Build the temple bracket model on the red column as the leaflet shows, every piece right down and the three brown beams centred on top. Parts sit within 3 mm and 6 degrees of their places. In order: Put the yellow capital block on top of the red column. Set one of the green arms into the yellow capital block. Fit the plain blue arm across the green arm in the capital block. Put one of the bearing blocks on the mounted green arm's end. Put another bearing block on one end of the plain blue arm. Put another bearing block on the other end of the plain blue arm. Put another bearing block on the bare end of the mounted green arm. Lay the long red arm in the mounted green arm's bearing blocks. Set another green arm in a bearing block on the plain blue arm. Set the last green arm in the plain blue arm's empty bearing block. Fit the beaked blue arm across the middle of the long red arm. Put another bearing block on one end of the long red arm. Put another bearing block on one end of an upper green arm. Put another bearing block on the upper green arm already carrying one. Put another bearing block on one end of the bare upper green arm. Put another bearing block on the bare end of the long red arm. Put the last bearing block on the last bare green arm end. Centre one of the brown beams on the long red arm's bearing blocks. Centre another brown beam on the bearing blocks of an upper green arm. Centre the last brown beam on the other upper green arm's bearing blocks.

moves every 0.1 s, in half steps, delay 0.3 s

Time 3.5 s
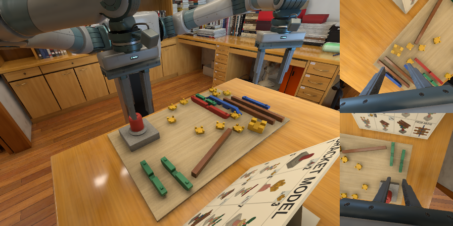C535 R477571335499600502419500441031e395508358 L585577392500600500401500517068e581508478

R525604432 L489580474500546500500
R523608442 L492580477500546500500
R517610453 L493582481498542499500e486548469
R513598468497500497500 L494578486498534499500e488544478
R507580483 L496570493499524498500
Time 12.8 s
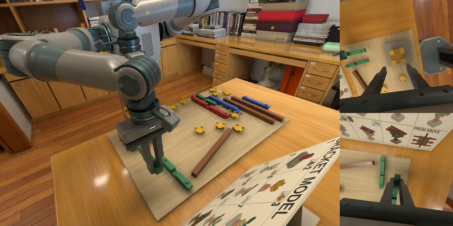C535 R482591325500600499418500442017e402519356 L474573383500600499453501588066e537501441

R457444615 L634500540501540498500e600520564
R456456618 L634506540501540498490e594522566
R455468622 L634508540501540498500e589524569
R455484620 L633512538500540500485e582526569
R458498611 L632514540500540500500
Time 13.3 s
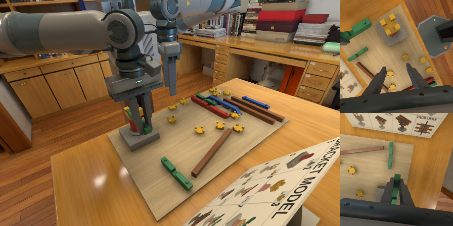C535 R474577345500600499418500442017e388509358 L500572390500600499479501598066e560504455

R467514586 L632516540501540498490
R480524555 L632520540501540498500
R492528529 L633522538501540498491
R499524512502502501500 L633524538501540498500e556530574
R500514506 L632528540501540498494e550530572
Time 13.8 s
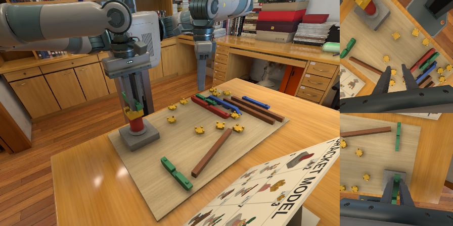C535 R464576368500600499418500442017e380508359 L532575400500600500514500599036e578510472

R499506504 L630528541500540500500e544528571
L628532540500540500500e539530567
L628536538501540498500
L627540536501540498500
L627542536499540498500
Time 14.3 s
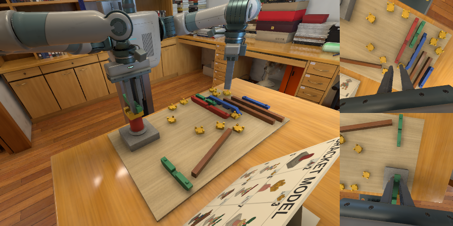C535 R464580370500600500418500443017e380510359 L558581407499600500540500592021e589517489

L625548537498540499500
L621554536499540498500e518534545
L613564534501538498500e513534535
L602570529501534498500
L578570524501526498500
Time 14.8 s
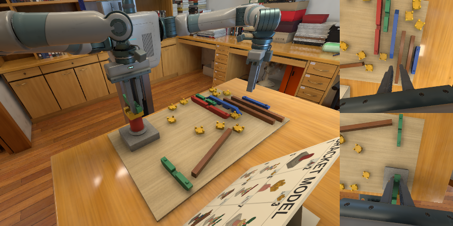C535 R464580370500600500418500443017e380510359 L589592416499600500568501573021e595525502

L548562516499516498500
L523548508499510498500
L507530504
L499516502
hold
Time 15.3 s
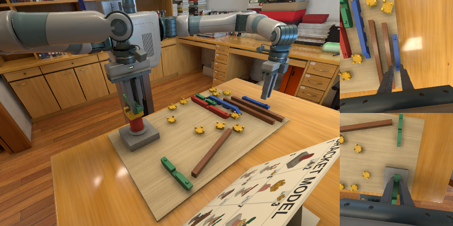C535 R464580370500600500418500443017e380510359 L605606421500600500580500560021e596532506

hold
hold
hold
L500498500
hold
hold
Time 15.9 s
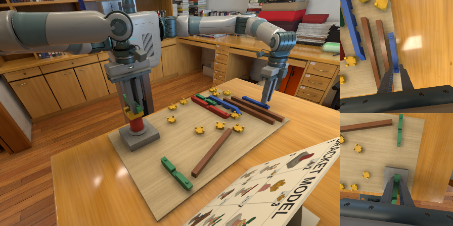C535 R464580370500600500418500443017e380510359 L605609421500600500581500558021e596534506

hold
R498502499 L497504503
R496504499 L495510505
R496508499 L495524505
R498512501 L497532503
R499516502 L497538503
R499516502 L498536501
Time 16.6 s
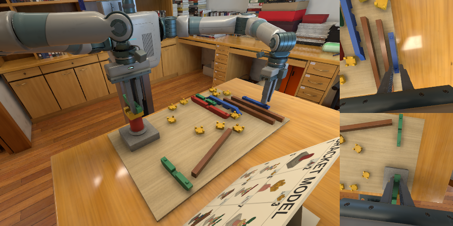C535 R464580369500600500418500443017e380510359 L605610421500600500581500558021e596535506

R499514502 L498528501
R499512502 L499516502
hold
R498504501 L499500502
hold
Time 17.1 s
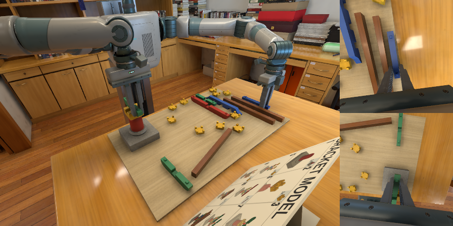C535 R464584369500600500418500443017e380512358 L605618421500600500581500558021e596538506

hold
R499498502
hold
hold
R499498502500500500511 L499498502500500500488
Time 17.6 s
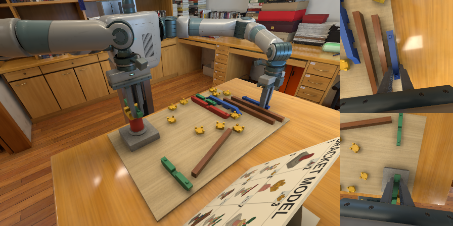C535 R464585369500600500418500443017e380513358 L605619421500600500581500558021e596539506

Le498494491
Re502494501
hold
R498490501 L498488501
R498480501 L496472501
R498466501 L484446498500496500500
R496452499500502500500 L463422492500490500500
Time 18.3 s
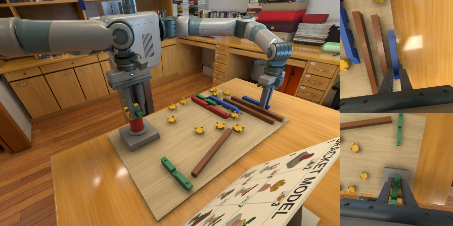C535 R464585369500600500418500443028e380512358 L605618421500600500581500558017e596537506

R488444497500508500500 L435410486500482500500
R481444493500518500500 L412412479500472500500
R470450489500526500500 L394422476501466502500
R463458485500532500500 L385432474501460502500e483460456
R455466481500536500500 L381440472501460502500
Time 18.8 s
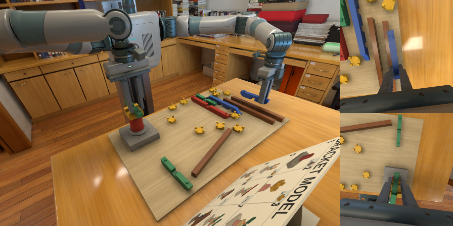C535 R463576369500600500416500445028e378508360 L598605419501600499577500564017e596531505

R452472480500538500500 L379446472500458500500
R448478479500538500500e454494514 L375452471499458502500
R448484479500536500500 L375454471499458502500
R448488477498536499506 L373458470501458502500
R446494476499538502500 L373462470502458501500e459470426
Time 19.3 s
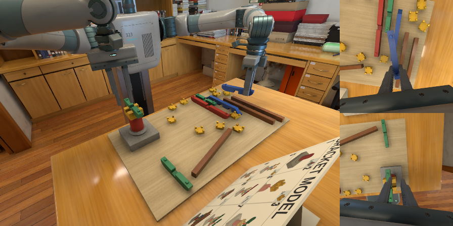C535 R454568365500600500405500468028e368506362 L572591413501600500554500584017e592523495

R446496476499538502504 L373464470500456500500e455470425
R446500478499538502500 L373466470499456502500e450468426
R446502478500538500504 L373468470499458502500e445470424
R446504478498538499500 L371468470499458502500e439470422
R446508476498538499504 L371472472499458502500e433474421
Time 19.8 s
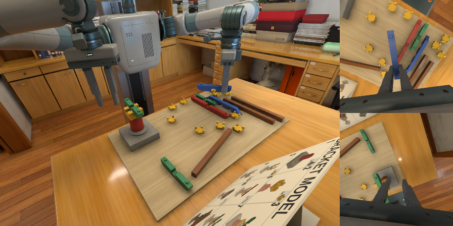C535 R442567359500600500400500499038e357507366 L542582405501600500520500598017e583516479

R448510479500538500500 L371472472499458502500e428472423
R450512479500536500500 L371476472499458502500
R450514479499536502500 L371476470499458502500
R450518479499538502500 L371478470500456500500
R452522480500538500500 L371480470500458500500e406478430
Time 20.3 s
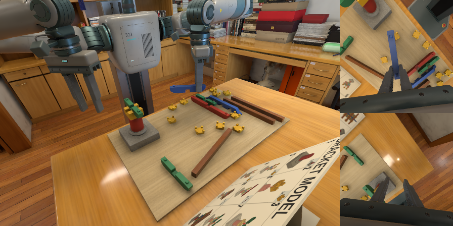C535 R431569354500600500403500525046e347512370 L516577398500600500491500600017e569508462

R454526481500538500500 L371484472499458502500e402476435
R455528481498538499500 L371486472499458502500e399478440
R461534485500536500500 L377492473499462502500
R466538486500532500500 L387498474498470501500
R474540490499526502500 L410508479498478501500
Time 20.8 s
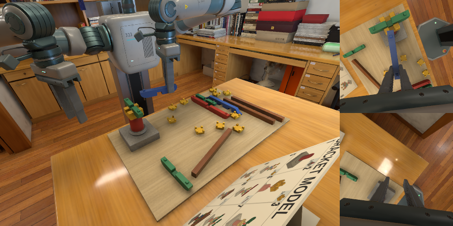C535 R420574348500600500415500552046e338517373 L488573390500600500460500591017e548503447

R483536495499520502500 L443518488
R492524500 L472522496500494500500
R498512501498506499500 L492518500
L498512501
hold
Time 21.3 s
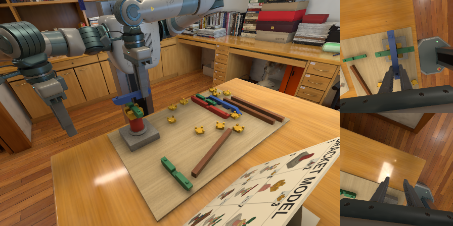C535 R414583345500600500428499569046e335521375 L467575385500600500443500582017e533503439

hold
hold
hold
hold
hold
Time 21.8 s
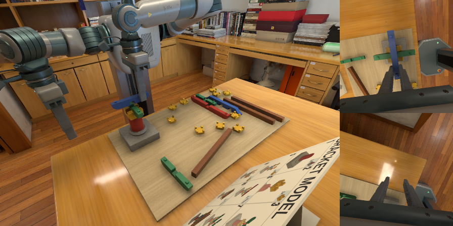C535 R413584345500600500429500570046e334521375 L467577385500600500443500582017e533504438

R503496503 L501498504
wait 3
L501498502
hold
hold
L501500502
L501504502498498501500
L501508502
L501514502
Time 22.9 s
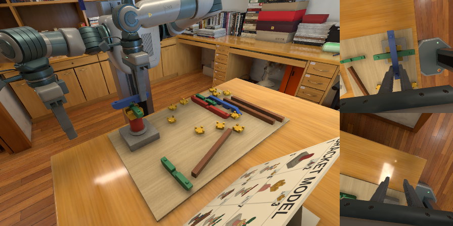C535 R414583345500600500429500570046e334521375 L467577385500600500443500582017e533505438

L501520502500500500500
L501524502e495512495
L499526502
L499524502
L499518504
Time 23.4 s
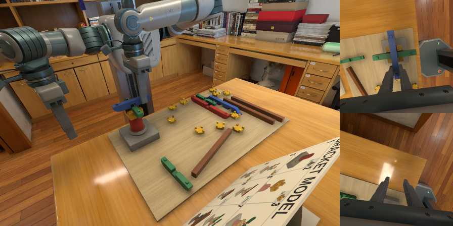C535 R414584345500600500429500570046e334521375 L467581385500600500442500581017e534507438

L501510504
L501504504
L501500502
hold
hold
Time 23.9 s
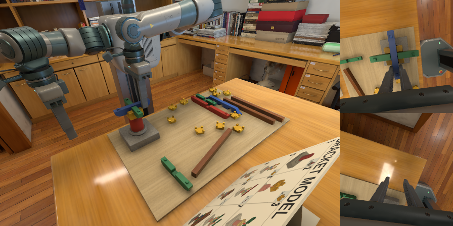C535 R414583345500600500429500570046e334521375 L467585385500600500442500581017e534508438

hold
L499498502500500500511
hold
hold
hold
R501494504 L501494504
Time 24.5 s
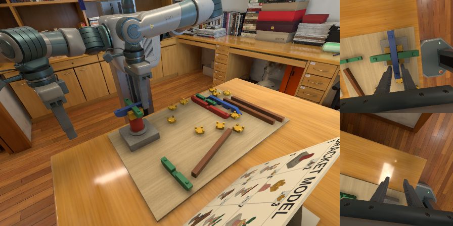C535 R414583345500600500429500570046e334521375 L467585385500600500442500581028e533509437

R504480507 L501480504
R511464513 L501460502
R532452534e522472490 L508444502
R556450558e537462481 L520438502
R579454581e553454474 L556450501500498500500
R590464592 L589468500500496500500
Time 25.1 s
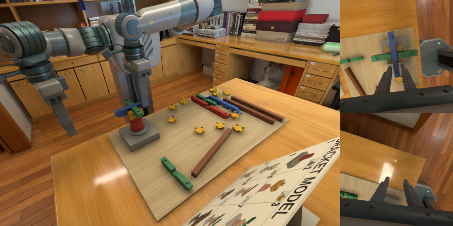C535 R416579347500600500429500570046e336519375 L467580385500600500442500581028e534506438

R595474598 L619490498e575502538
R597482598 L632504496500496500500e580510541
R596488600 L636518497500496500500e579516543
R598494601 L636526497500494500509e575526542
R598498601 L634530498
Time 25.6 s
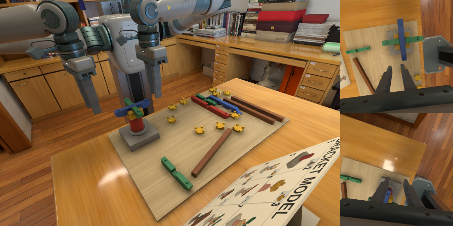C535 R437571368499600499429500570046e350509368 L489574384500600500440500580028e546503445

R598502601e621458476 L634534496500494500509
R598506603e628456482 L634538496
R598508601 L632542498499494498500
R598512601 L630546497
R596516600 L630550497499494498500
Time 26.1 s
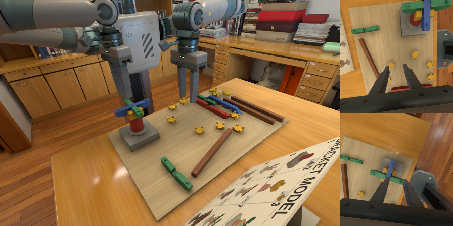C535 R456572388499600499429500570046e376498363 L516581383499600500437499578046e562510455

R596522600e648482507 L628556497e537542529
R596526600e649486515 L623562498500494500500e532542526
R597530598e649492524 L617568498
R595536598e650504530 L606576499499494498500
R594542593e644514535 L582576498499496498500
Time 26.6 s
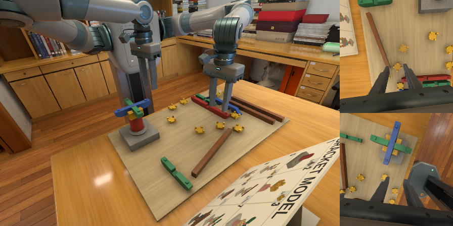C535 R479576412499600499429500570046e408492364 L547594382499600500434499575046e572518463

R590550592e640522540 L554572499
R585562589e634534542 L527554499
R580572583e625544544 L510534501
R570588574e612560538
R560596561e595566533 L498504501
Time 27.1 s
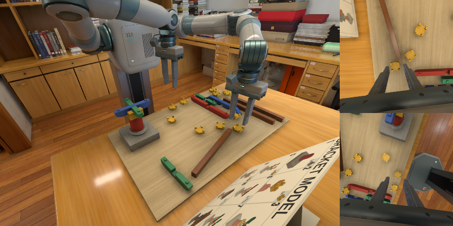C535 R498587432499600499429500570046e440494373 L562610382500600500433500574046e575528465

R540596541
R523586523
R507562510
R501536502
R500516500
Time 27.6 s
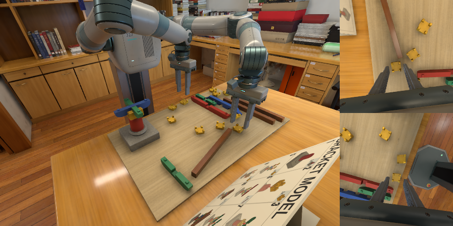C535 R509606442499600499429500570046e461507381 L562611382500600500433500574046e575529465

hold
hold
R498498501
hold
L498498501
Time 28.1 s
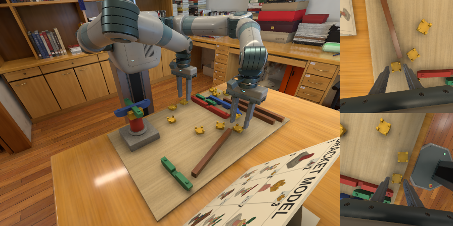C535 R509611443500600500429500570046e462510381 L562611382500600500433500574046e575529465

hold
R496500499 L496498501
hold
L494498498
L496498499
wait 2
R496512501500498500500
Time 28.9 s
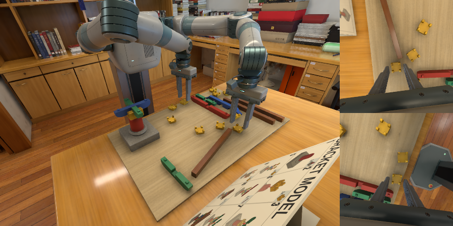C535 R509611442500600500429500570046e462510380 L561611382500600500433500574046e575529465

R494526500
R494536500
R498536501
R498528501
R498516501
R498506499
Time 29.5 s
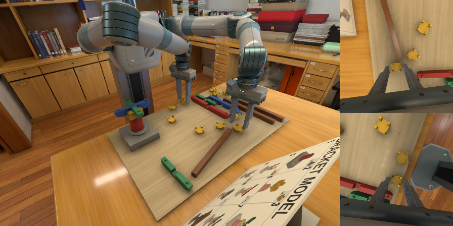C535 R508615442500600500428500569046e463514380 L561611382500600500433500574046e575529465

hold
hold
R498498499500500500482
hold
hold
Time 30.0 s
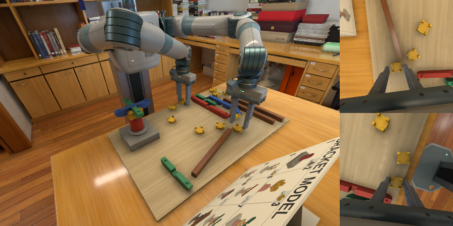C535 R508619442500600500428500569046e463516380 L561611382500600500433500574046e575529465

hold
R498490501
R498474501500500500493
R492448491500500500504e481462495
R484422475500502500500
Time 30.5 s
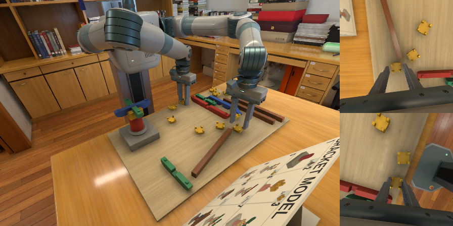C535 R508618442500600500428500569034e463516380 L562611382500600500433500574046e575529465

R471406454500504500500
R460404437500506500500
R451408422500506500500
R446416412500506500500
R445422408500508500500e382460460
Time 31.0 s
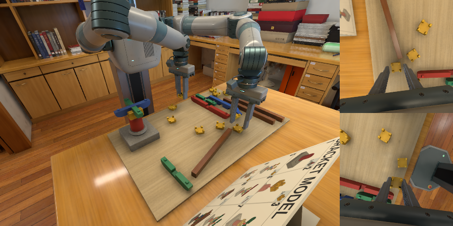C535 R503601434500600500430500571034e453504376 L561611382500600500433500574046e575529465

R442428405499508502500e381466464
R442432405499508502500e383472471
R440438402499508502500e381484472
R440442398500508500500e381488479
R438446397499508502500e385496482
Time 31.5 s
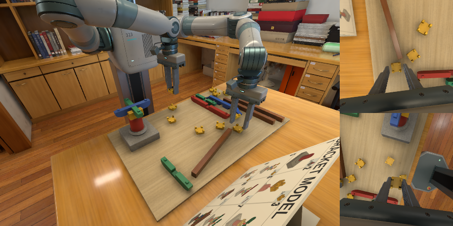C535 R493586415500600500433500575034e426495367 L561611382500600500432500574046e575529465

R436448395499506502500e391500488
R436452395499506502500
R437458393498508501500
R435466392498508501500
R438478395498508501500
